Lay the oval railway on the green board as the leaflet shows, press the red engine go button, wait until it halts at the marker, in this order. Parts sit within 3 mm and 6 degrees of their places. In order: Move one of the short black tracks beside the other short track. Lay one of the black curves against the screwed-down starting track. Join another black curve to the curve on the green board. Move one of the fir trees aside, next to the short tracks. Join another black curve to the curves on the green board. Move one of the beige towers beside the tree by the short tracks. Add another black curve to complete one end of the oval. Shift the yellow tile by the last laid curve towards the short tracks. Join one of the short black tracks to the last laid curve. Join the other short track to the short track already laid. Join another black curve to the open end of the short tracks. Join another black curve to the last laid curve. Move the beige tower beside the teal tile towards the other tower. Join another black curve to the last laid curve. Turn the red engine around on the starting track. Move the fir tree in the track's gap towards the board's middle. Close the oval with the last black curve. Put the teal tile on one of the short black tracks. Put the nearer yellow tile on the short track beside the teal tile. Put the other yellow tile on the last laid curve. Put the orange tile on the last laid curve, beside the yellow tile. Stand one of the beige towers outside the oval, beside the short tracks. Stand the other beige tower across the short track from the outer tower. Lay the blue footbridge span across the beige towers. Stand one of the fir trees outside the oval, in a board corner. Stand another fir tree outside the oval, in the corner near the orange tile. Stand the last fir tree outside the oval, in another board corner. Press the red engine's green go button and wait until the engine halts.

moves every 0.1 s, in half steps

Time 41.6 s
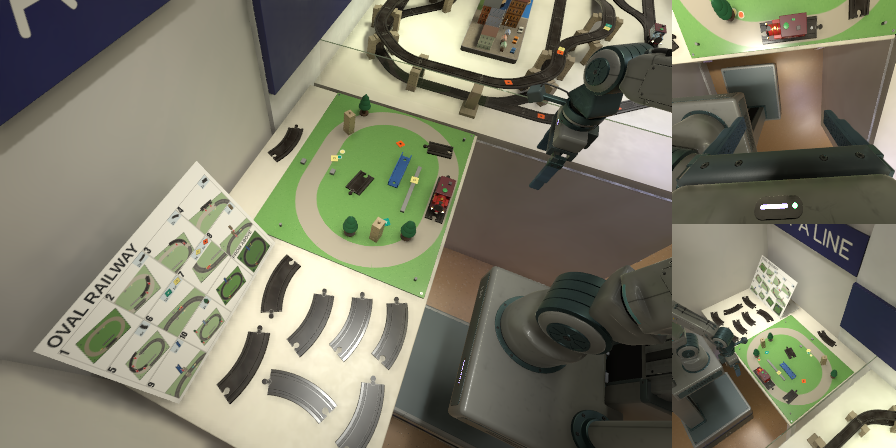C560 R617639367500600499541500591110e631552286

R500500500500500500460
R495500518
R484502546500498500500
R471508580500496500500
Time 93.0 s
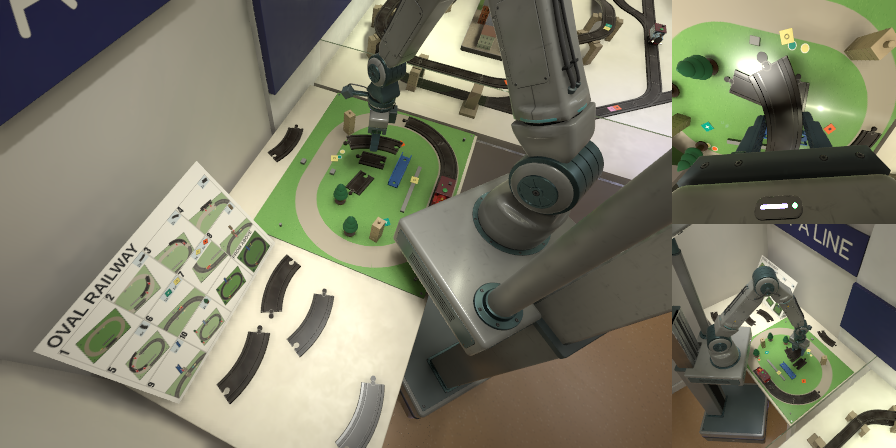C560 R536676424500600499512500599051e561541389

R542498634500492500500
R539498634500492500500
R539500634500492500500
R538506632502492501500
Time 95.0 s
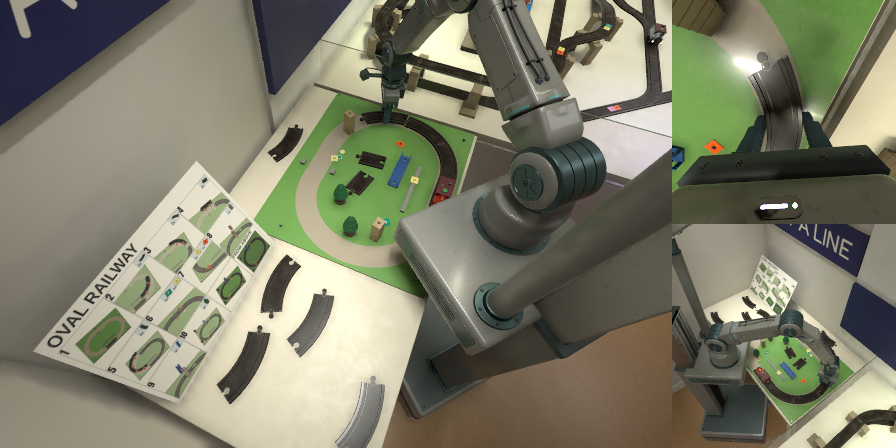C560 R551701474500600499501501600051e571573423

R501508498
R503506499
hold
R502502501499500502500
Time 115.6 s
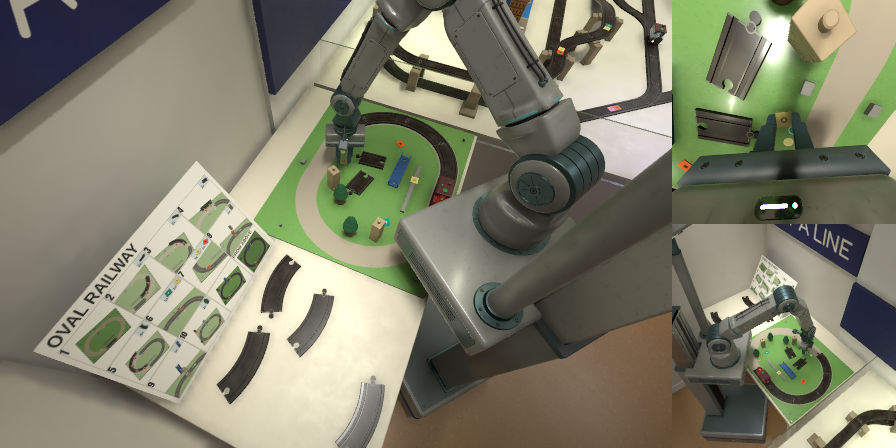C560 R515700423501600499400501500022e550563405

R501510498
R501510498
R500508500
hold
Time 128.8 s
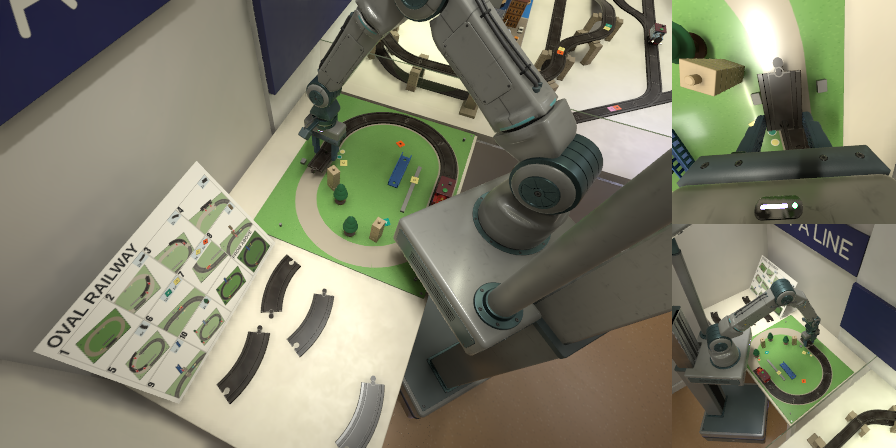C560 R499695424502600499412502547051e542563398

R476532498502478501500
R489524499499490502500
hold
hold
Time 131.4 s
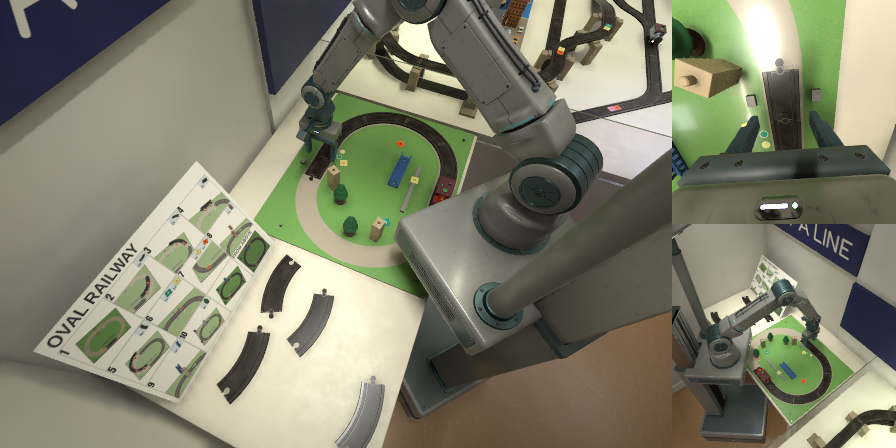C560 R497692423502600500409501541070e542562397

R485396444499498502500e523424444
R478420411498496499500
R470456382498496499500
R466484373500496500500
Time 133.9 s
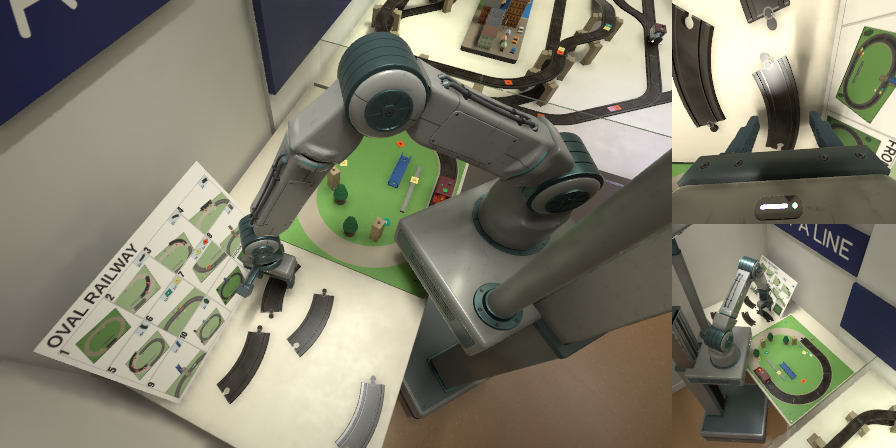C560 R472698324501600500405501530070e519566336

R501522498
R500524500
R500520500
R500514500
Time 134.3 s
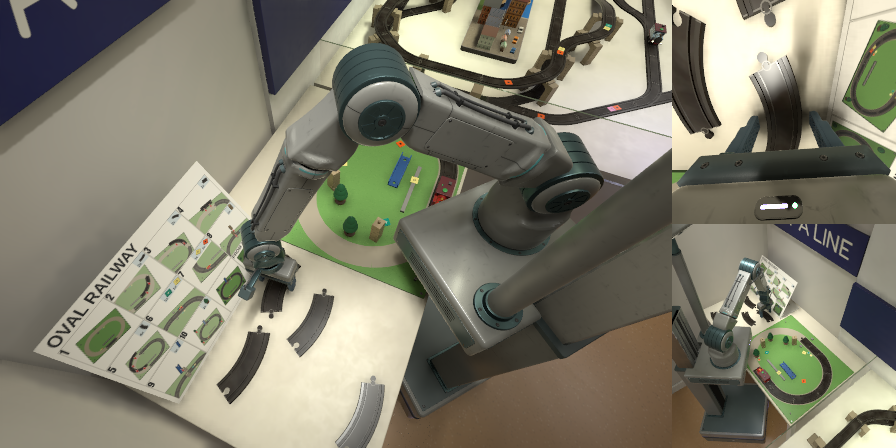C560 R472703324501600500405501531070e517570336

R500506500
R500502500
hold
hold
hold
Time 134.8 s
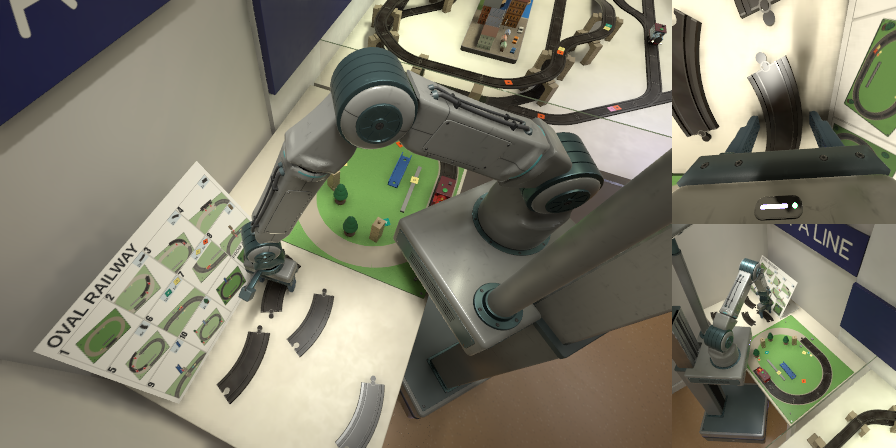C560 R472704324501600500405501531070e517570336

R502498501500500500472
hold
R500500500
hold
hold
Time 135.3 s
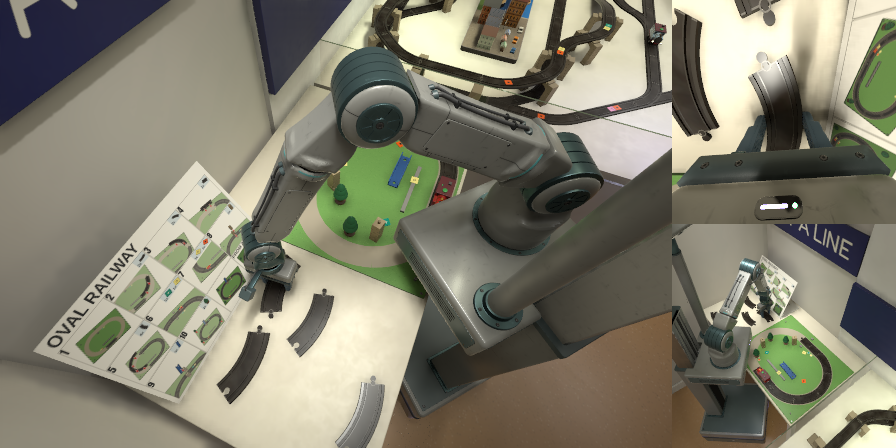C560 R472704324501600500405501531051e517570336

hold
R502472508
R507444522500498500500
R513426557500494500500
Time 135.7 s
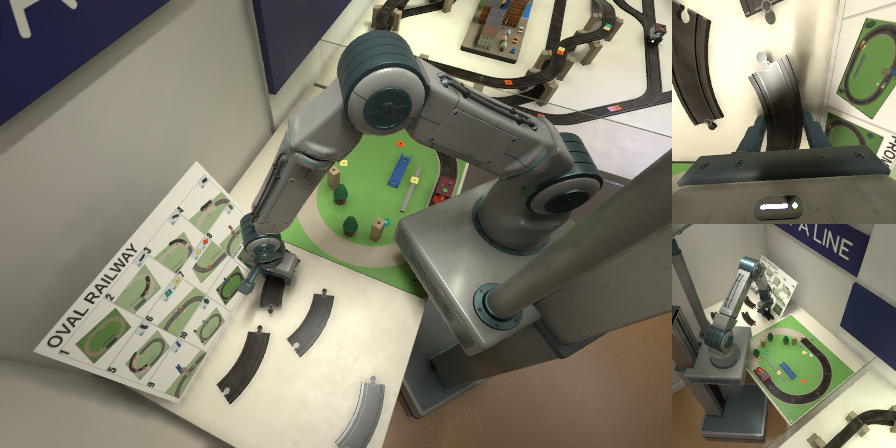C560 R472697327501600500405501530051e519566337

R522432594500488500500
R527448623500484500500
R532466635500482500500
R534484639501482498500
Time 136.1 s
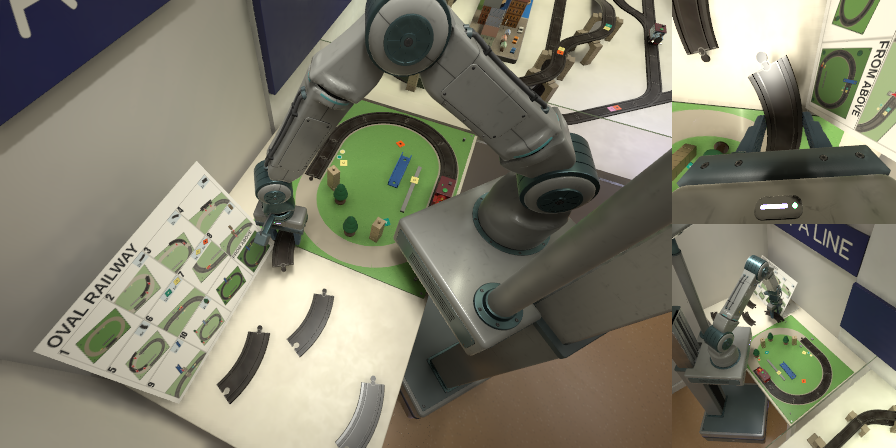C560 R478687351501600500402501519051e526556353

R532496640501482498500e525492588
R532508640501482498500e522504587
R532520635500484500500e521514588
R529532620500486500500e516526581
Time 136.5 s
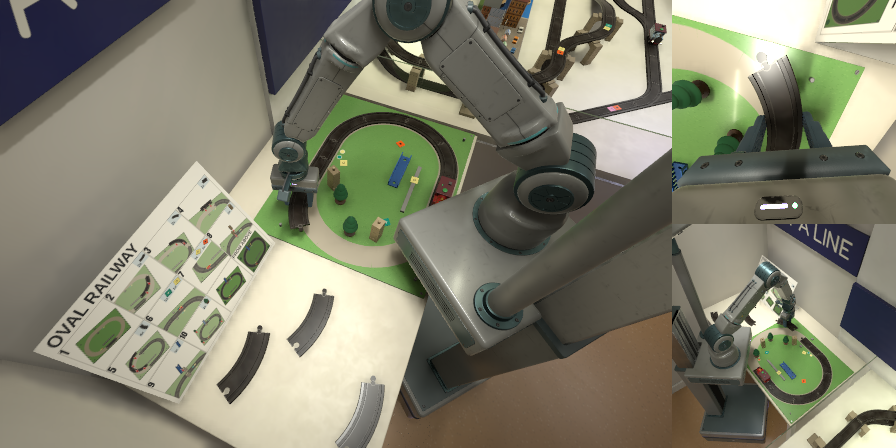C560 R483689376502600500400502509051e531556372

R524542599500488500500e506534569
R514546567500490500500e496536546
R510546537502494501500e490534527
R504530514e491522509
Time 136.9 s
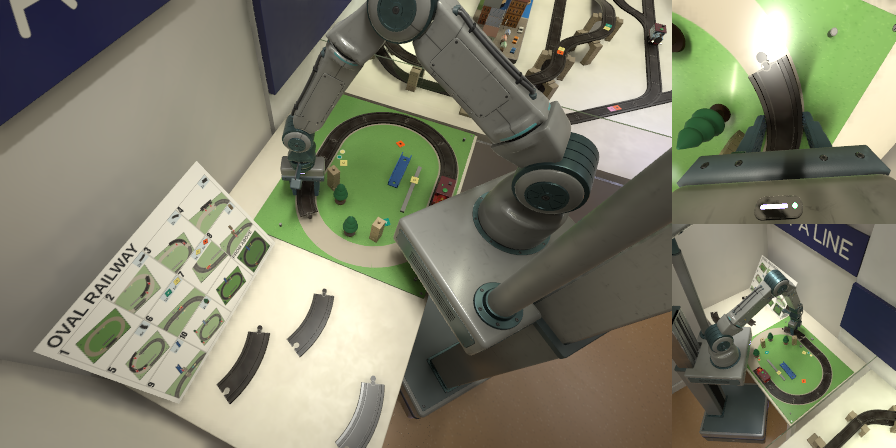C560 R487699391502600501400502501051e531563383

Re495508502
R500498500500500500500
hold
R500500500
R500502500
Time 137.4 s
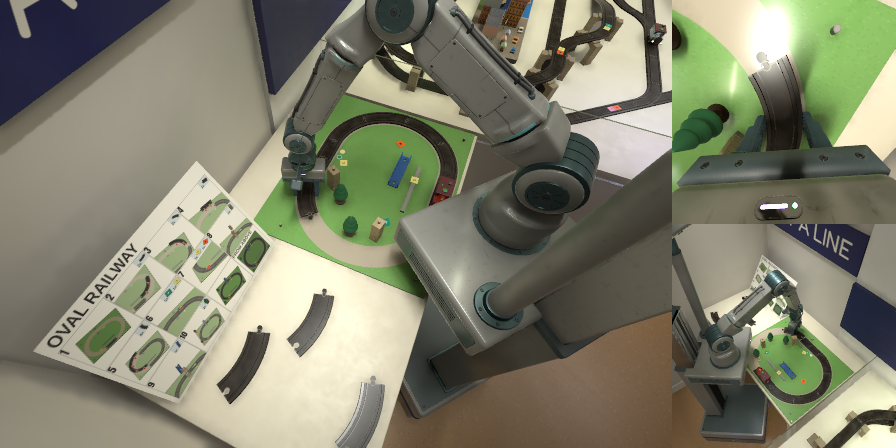C560 R487699391502600501400502501051e531564383

R498506499498500499500
R498510499
R498510499
R500508500
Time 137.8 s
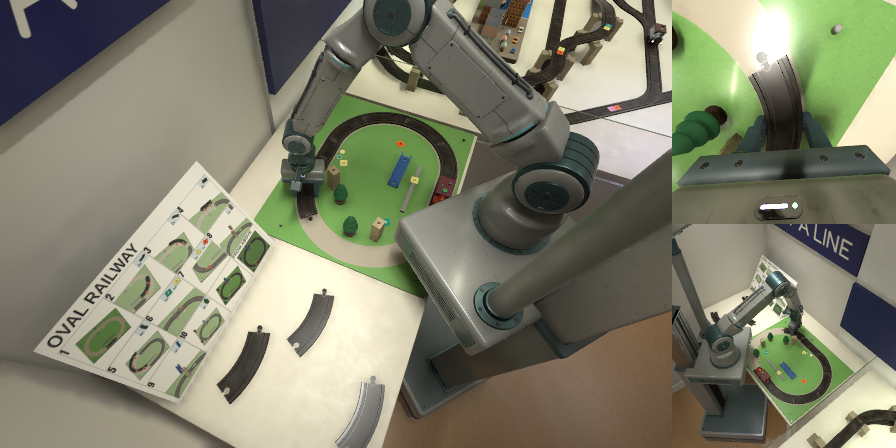C560 R487701391502600500400502501051e530566384

R500508500
R500508500
R500506500
R500504500
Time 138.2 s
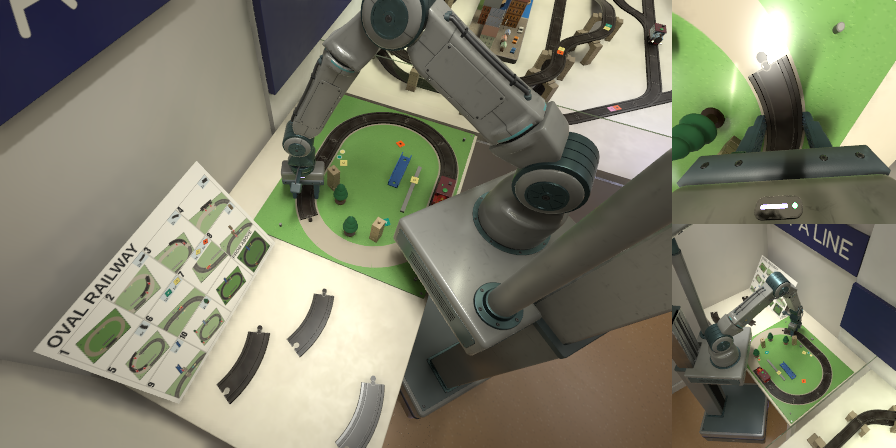C560 R487702391502600500400502501051e529567384

hold
hold
R502502501500500500519
hold
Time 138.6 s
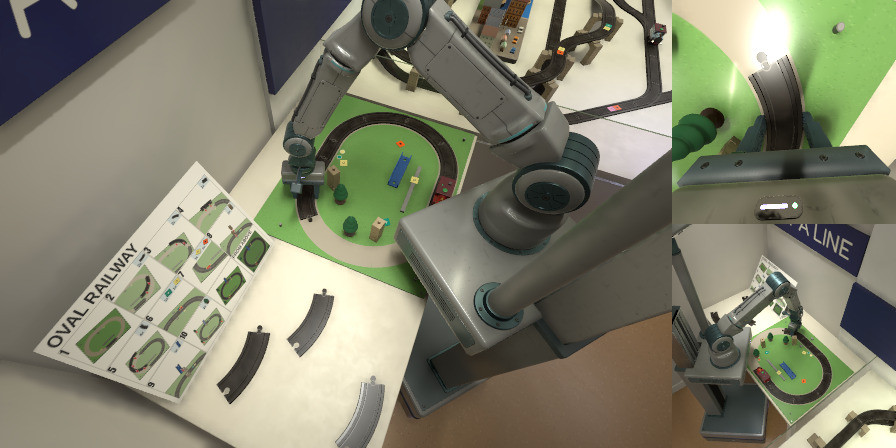C560 R487702391501600500400501501051e529567384

hold
hold
hold
hold
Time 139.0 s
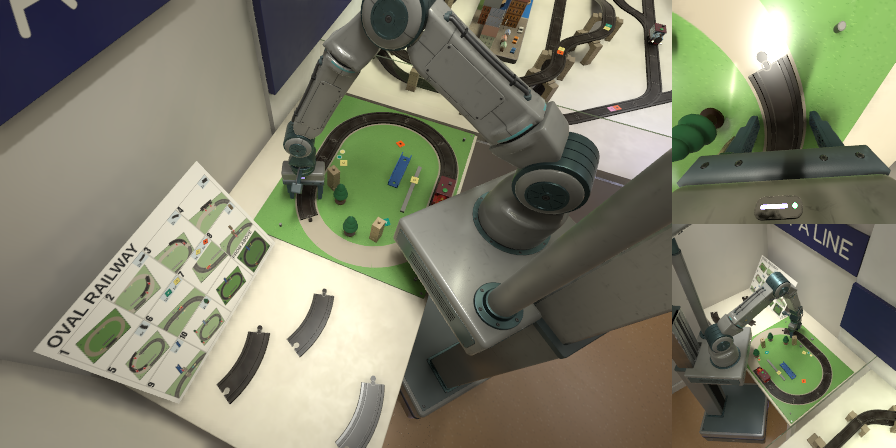C560 R487702391502600500400502501070e529567384

hold
R500500500
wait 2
R498474495
R496448482498502499500
R487430448500506500500
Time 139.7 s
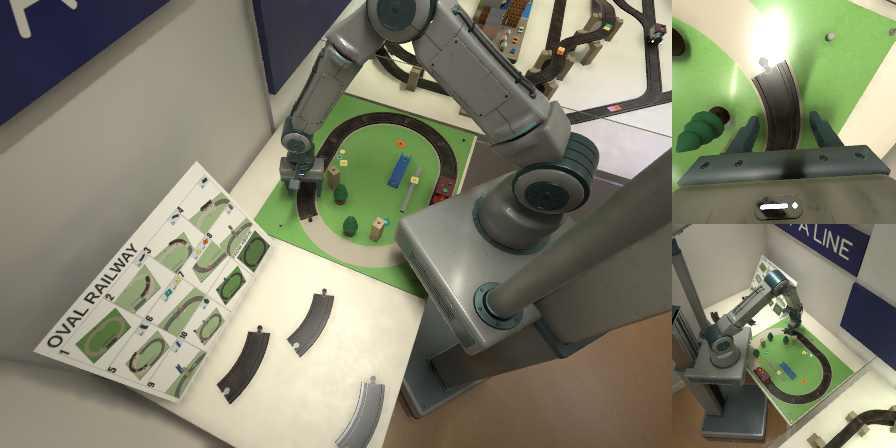C560 R486696389502600499400502502070e531564383

R480434414500510500500
R472444387500512500500
R470456377501512498500
R470466370500512500500
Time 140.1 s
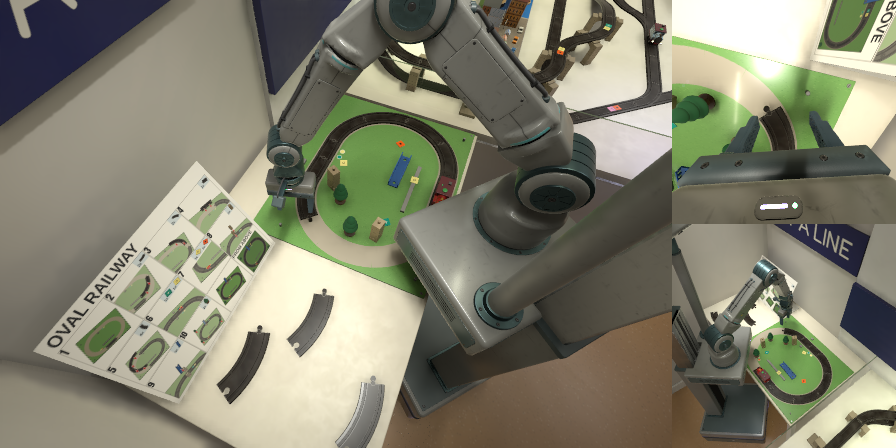C560 R481685366502600500401502510070e531555369

R467474367500514500500
R469482368498514499500e484496412
R469488368500514500500
R468494365500514500500
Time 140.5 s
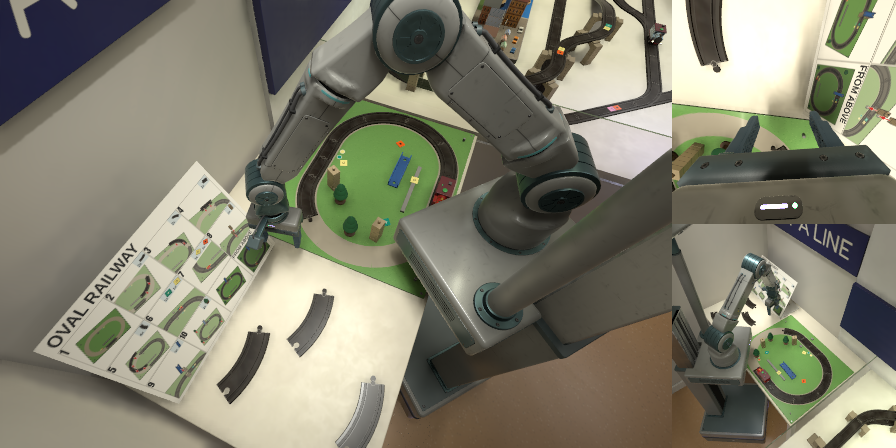C560 R474682340502600500402501520070e528553351

R468498365500514500500
R467504367500514500500
R468508369499514502500
R469514368499514502500
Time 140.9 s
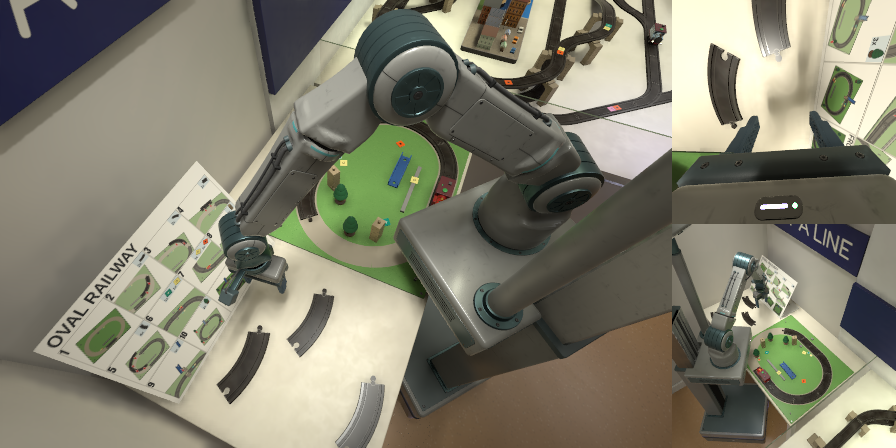C560 R468683313501600500405501530070e524558334

R468518369500514500500
R467524371500514500500
R469532377500512500500
R475540391499510502500
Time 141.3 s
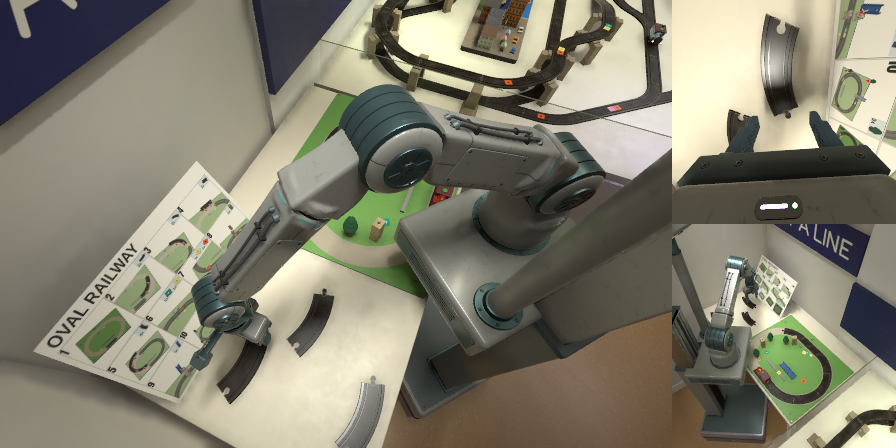C560 R461688287502600501408501539070e521570318

R479546412499510502500
R486548442
R493546471499504502500
R497528489
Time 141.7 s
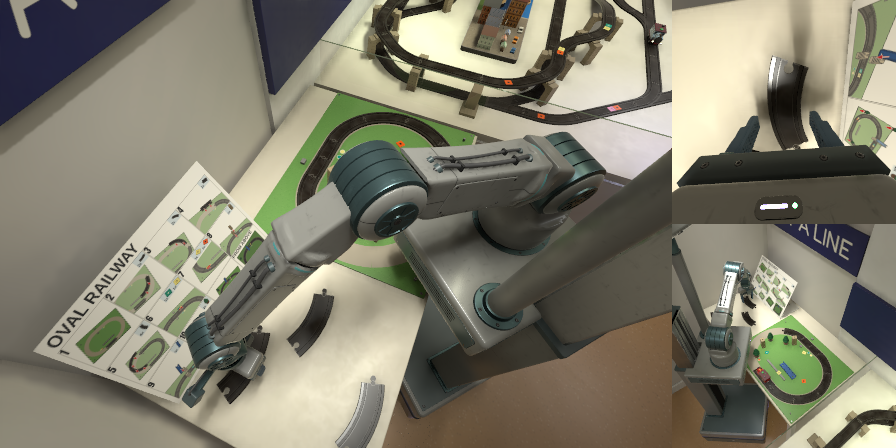C560 R459697277501600501409501542070e518582309

R499510497
hold
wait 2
R499508502
R499518502
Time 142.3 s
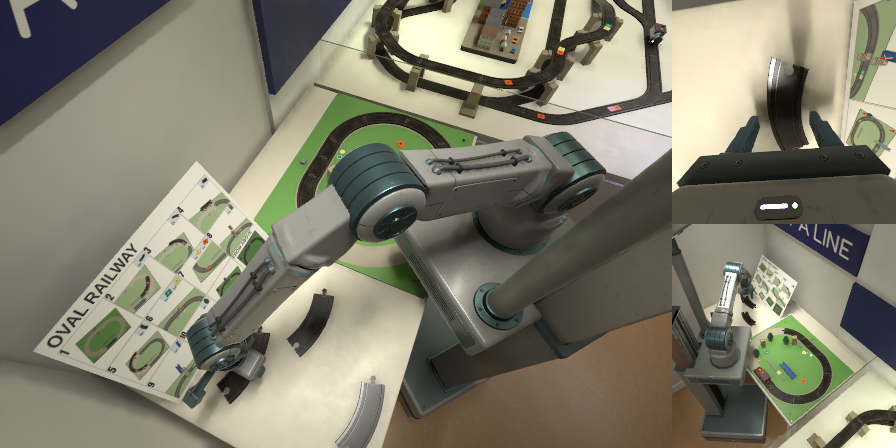C560 R459699276501600500410500543070e518583308

R500524500
R498522499
R500516500
R500510500
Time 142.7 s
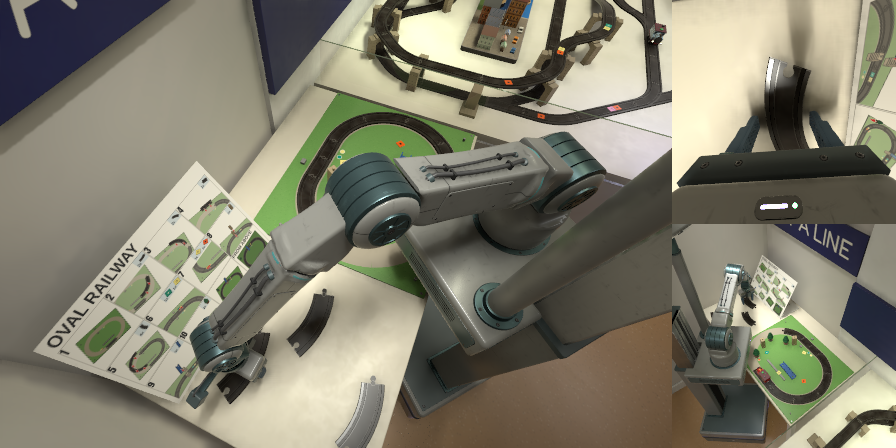C560 R459703276501600500410501543070e517587308

R500504500
hold
hold
hold
R502498501500500500472
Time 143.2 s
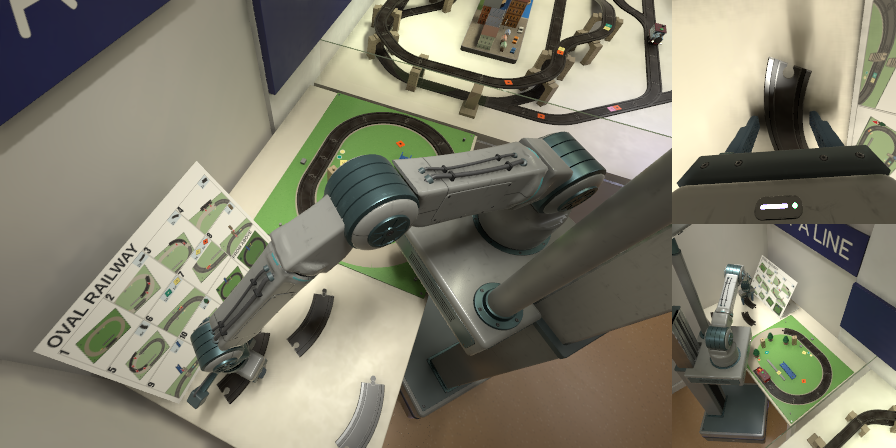C560 R459704276501600500410500543070e517587308

hold
R500500500
hold
hold
hold
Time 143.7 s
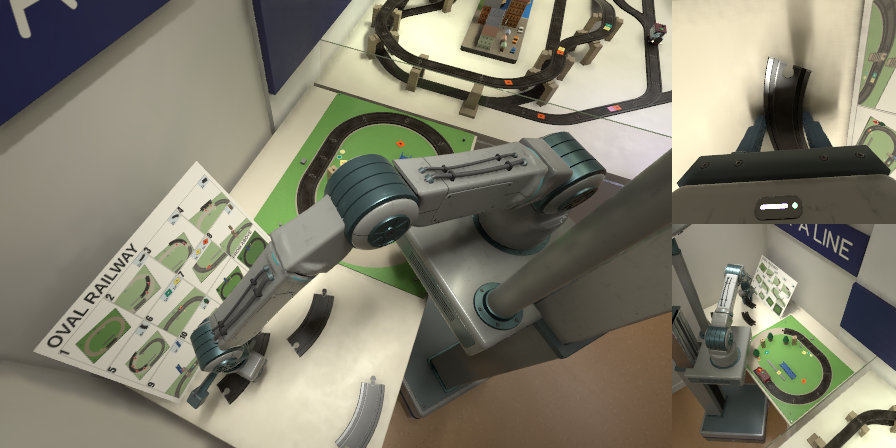C560 R459704276501600500410501543051e517587308

R506474510500508500500
R514450525500518500500
R530440559500538500500e524420519
R548452589501558498500
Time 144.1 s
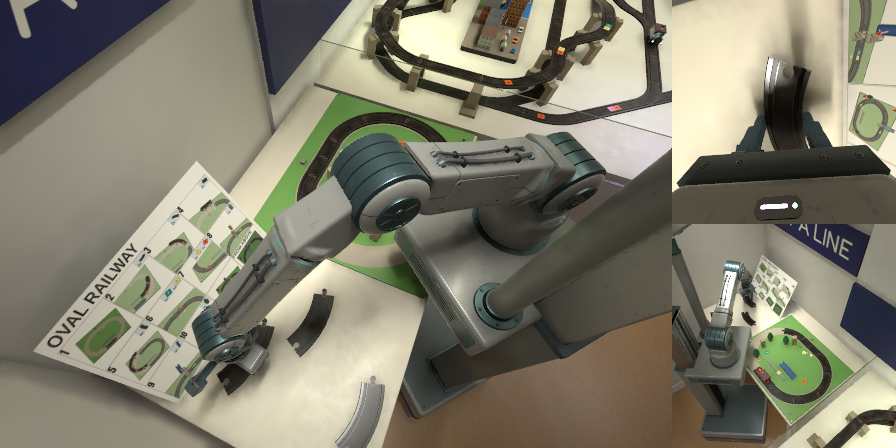C560 R461696281500600500416500554051e519578310

R553466608501572498500
R556476612501576498500
R558486613501578498500
R558490613500576500500
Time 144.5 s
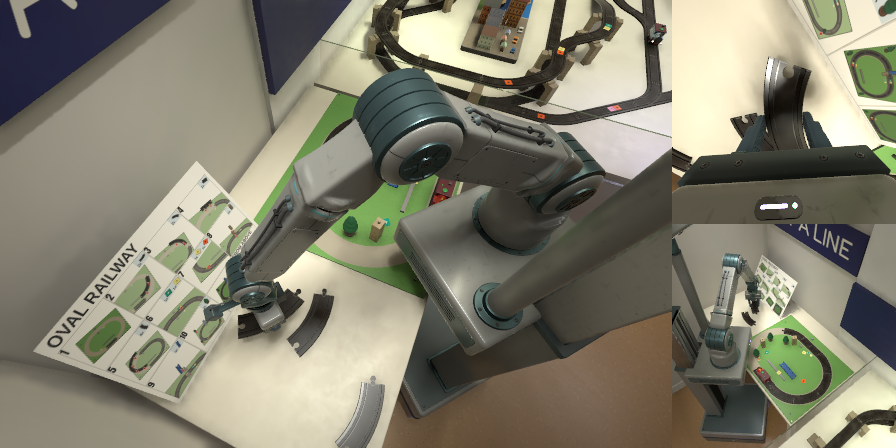C560 R472691303501600500454500589051e525563317

R558494613500576500500
R559498614501576498500
R558502613501576498500
R558506613503576499500
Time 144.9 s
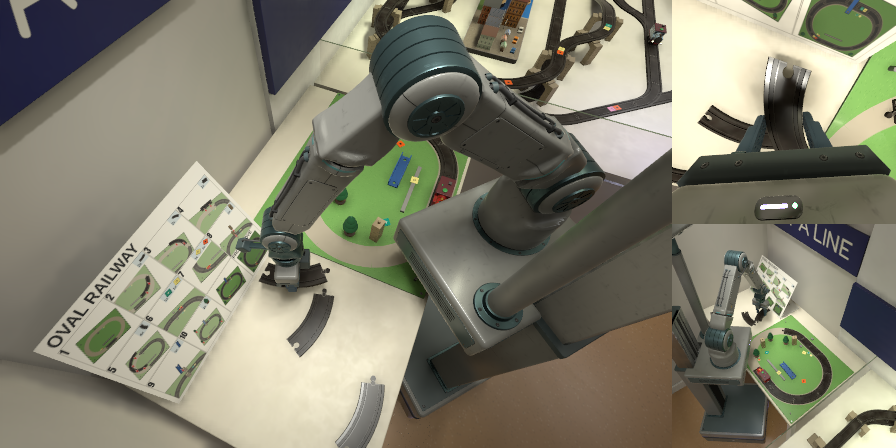C560 R483690323501600500499500600051e528555326

R557510614502576501500
R556514612500574500500
R552520603500568500500
R543526589501558498500
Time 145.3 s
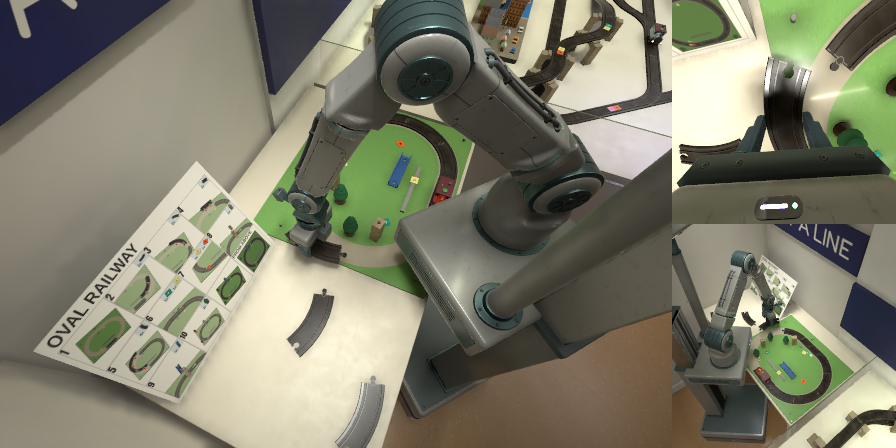C560 R494692346501600500550500587051e528553338

R532532563503542499500
R519534540502526501500
R508522518500512500500
R503510506500504500500
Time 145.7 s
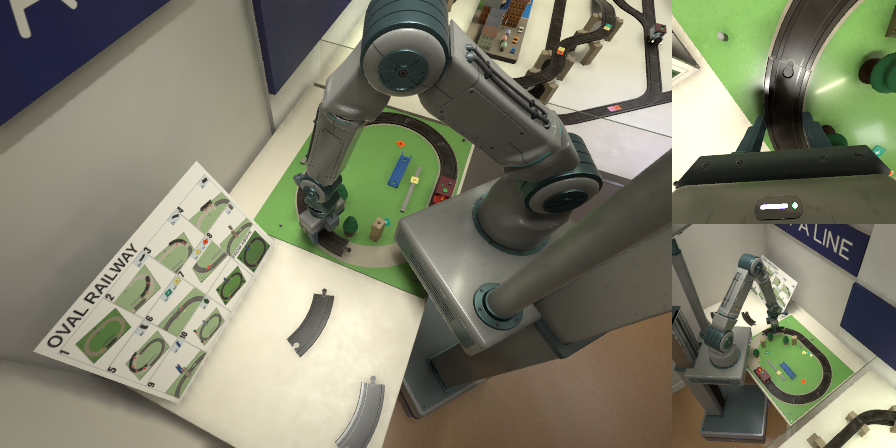C560 R500699357501600501571499570051e525557345

hold
hold
R500498500
R500500500
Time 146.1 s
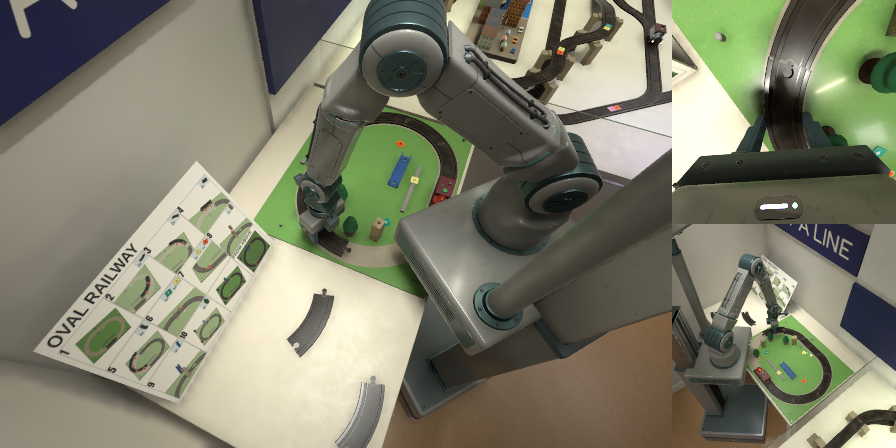C560 R500699358501600501572499570051e525557344

R499504497
R500506496
R499506497
R501506498
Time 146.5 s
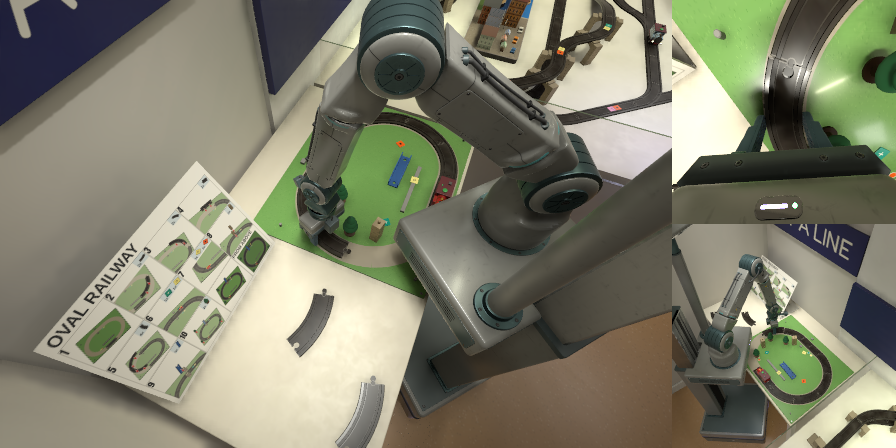C560 R500700357501600501572499570051e524558344

R500508500
R502510501
R501508503497500501500
hold
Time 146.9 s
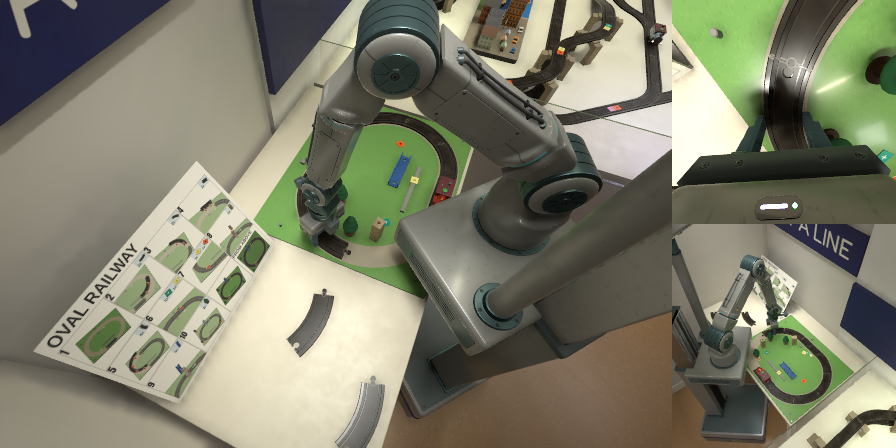C560 R500702357501600500572499570051e523559346

hold
hold
R501502498498500499515
hold
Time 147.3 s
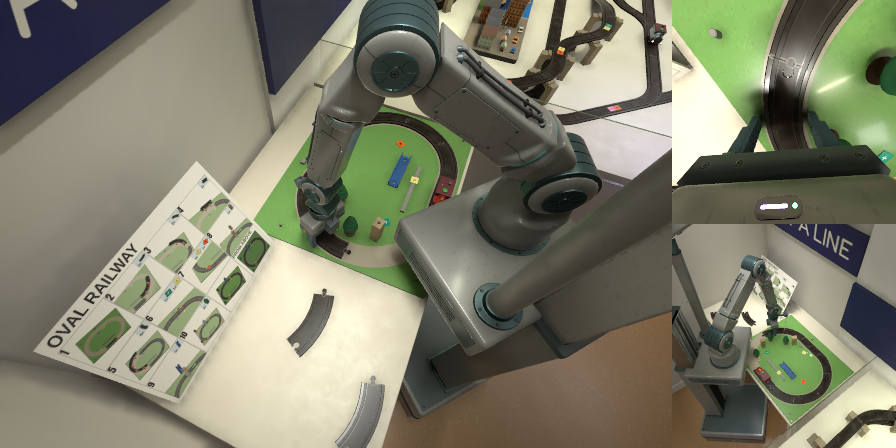C560 R500702357501600500572500570066e524559347

hold
hold
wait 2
R500470500
R500434500
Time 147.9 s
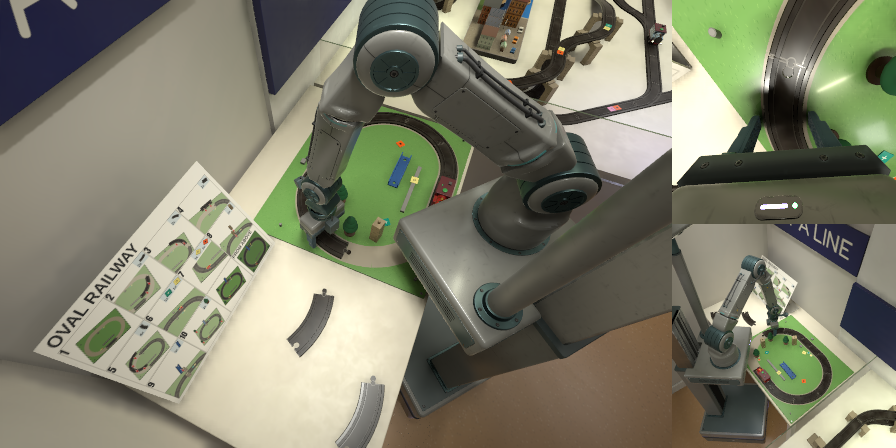C560 R500701357501600499572500570066e524558347

R500396500e558424461
R508382506500502500500
R531390528500510500500
R563414556501520498500
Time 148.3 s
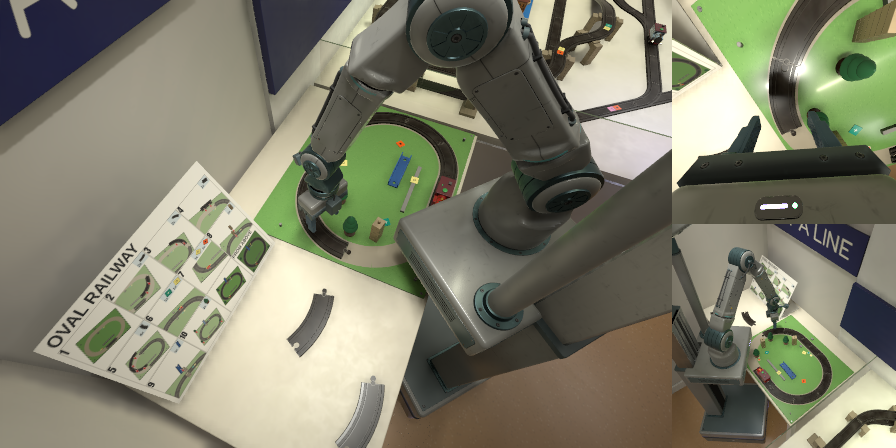C560 R502679359500600499573500568066e538542341

R588450581501530498500
R600480592500534500500
R605498597500536500500
R605500597501534498500
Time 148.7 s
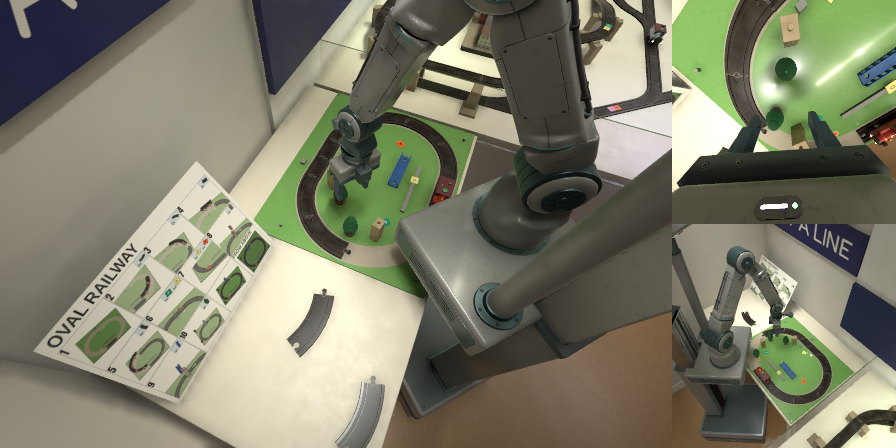C560 R521672376500600499587501550066e549534352

R606500595499534497500
R606502595501534498500
R607502596500536500500
R606500595500534500500e538500564
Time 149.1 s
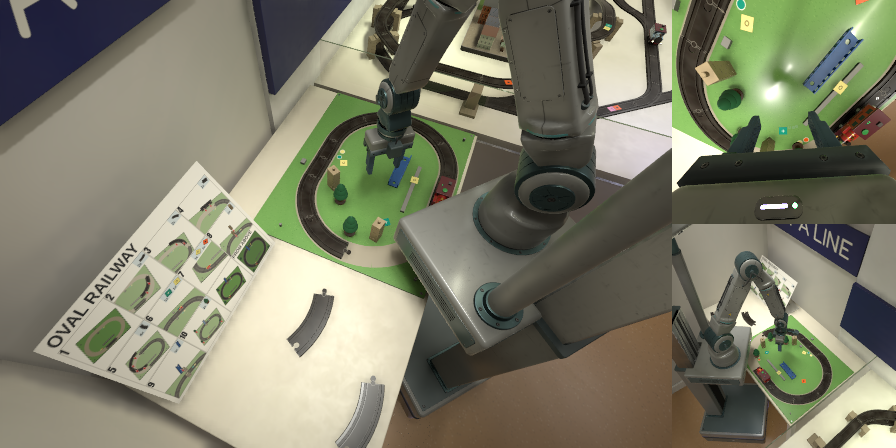C560 R542673396500600499596500528066e557532367

R604500594501536498500e538504561
R604500594501534498500e537508563
R606502595501536498500
R606502593500534500500
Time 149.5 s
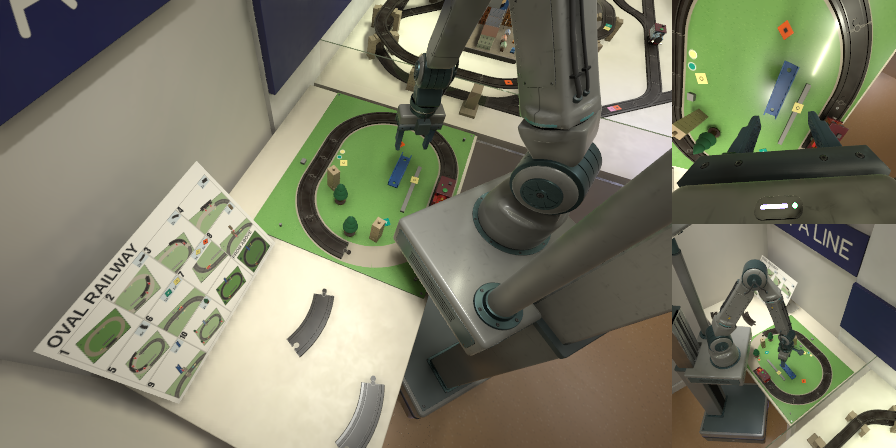C560 R563673415500600499600500504066e565533380

R605502593501536498500
R605500593501534498500
R606502593501534498500
R603504592500534500500
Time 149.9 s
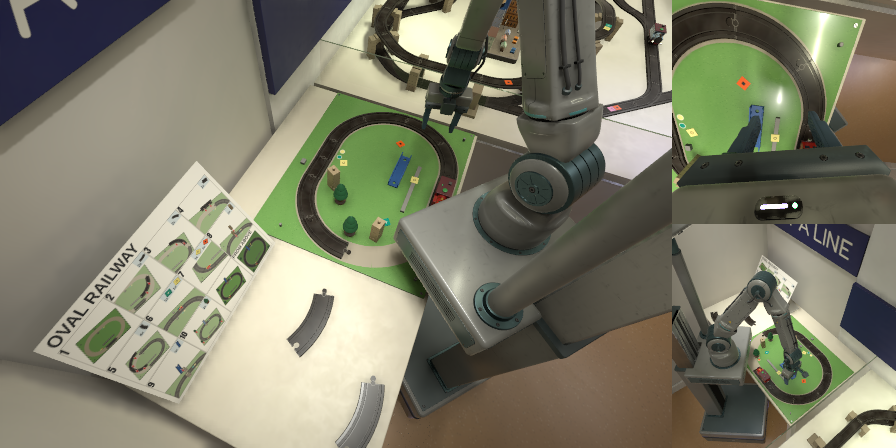C560 R584673433500600499598499479066e573537392

R595506585500532500500
R581506573501528498500
R560510553501520498500
R540512535501512498500
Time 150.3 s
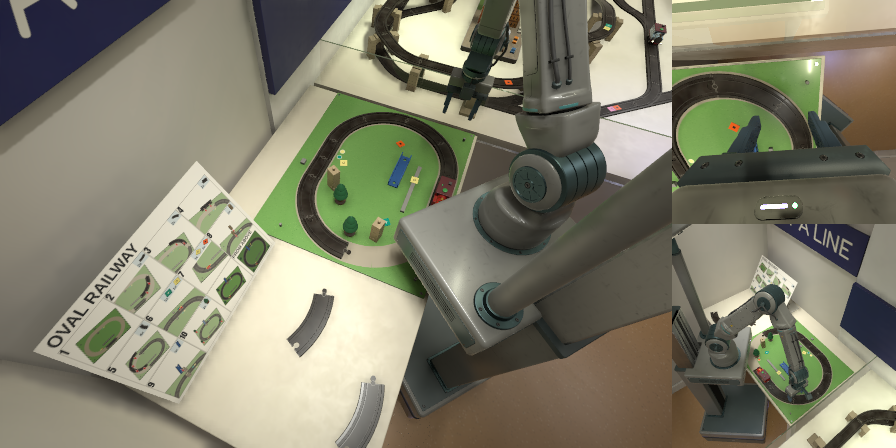C560 R600675448501600498592499461066e578543403

R520510518500506500500
hold
hold
hold
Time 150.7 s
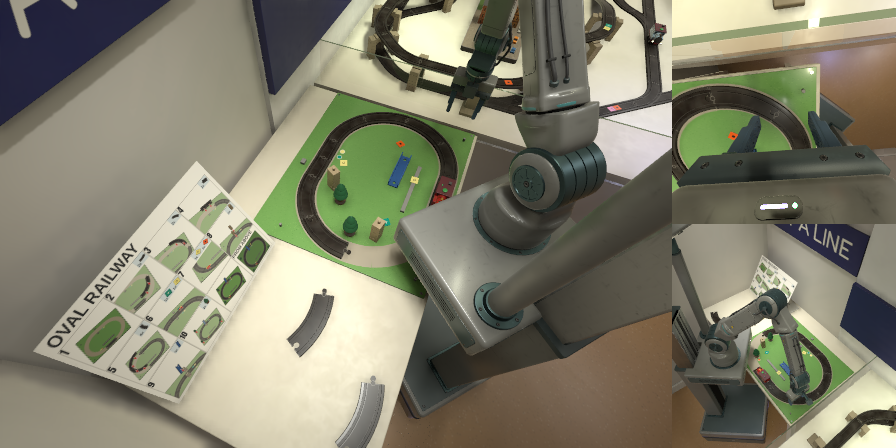C560 R603676450501600498591499458066e580545406

hold
hold
B500500504
B500500510
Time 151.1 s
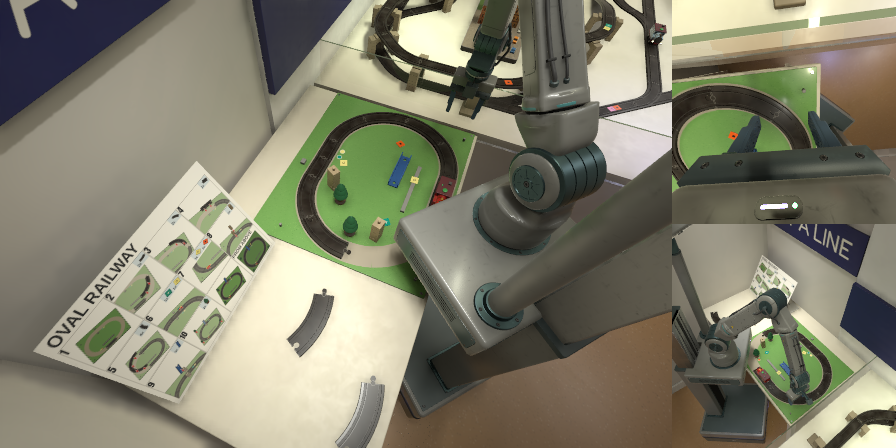C560 R602676450501600498591499459066e579545406

B500500519
B500500528
B500500536
B500500544
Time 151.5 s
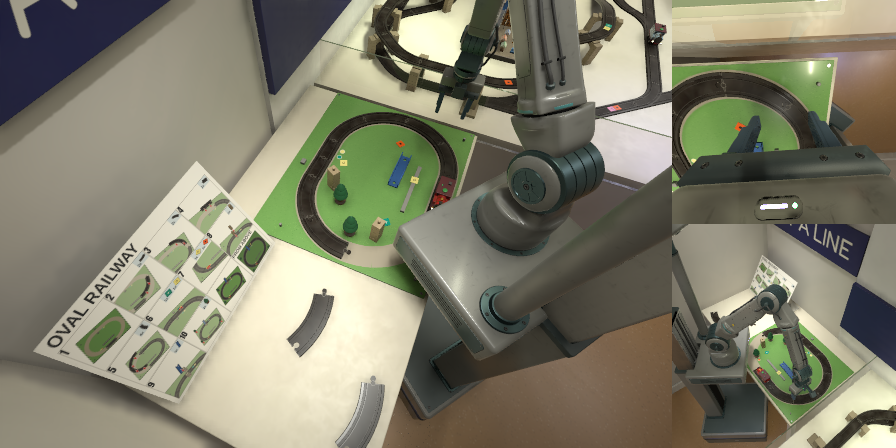C560 R594676450501600498594499465066e574545403

R497500501 B500500550
B500500557
B500500562
B500500568
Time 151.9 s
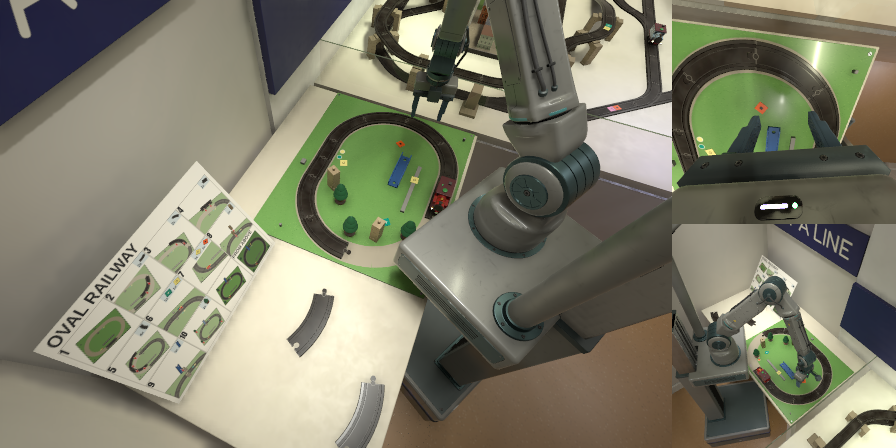C560 R576676446501600499598499479066e563545397

B500500573
B500500579
B500500583
B500500586
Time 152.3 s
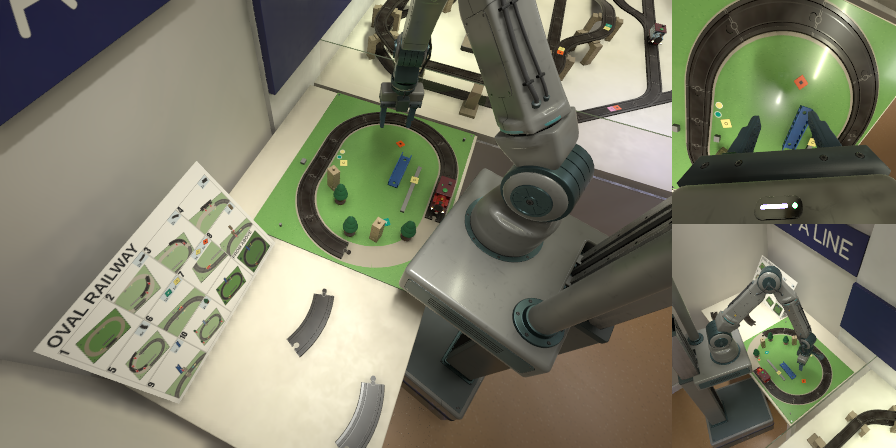C560 R548676435501600499600499504066e549545386

B500500588
B500500590
B500500592
B500500592
